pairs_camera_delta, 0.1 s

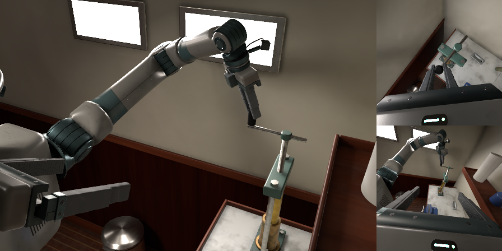R -152 79 513, 50 4 87, 84 20 -50, 128. L 199 -42 1044, 35 73 58, 32 49 -81, 26. Camera 1921, 0 -86 -52

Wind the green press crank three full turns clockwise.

R: position x=+2 y=-1 z=+1 rotation rx=-0.1 ry=-0.1 rz=+0.1 | L: position x=+3 y=+0 z=+3 rotation rx=+0.5 ry=-0.5 rz=-0.8 grip=+36
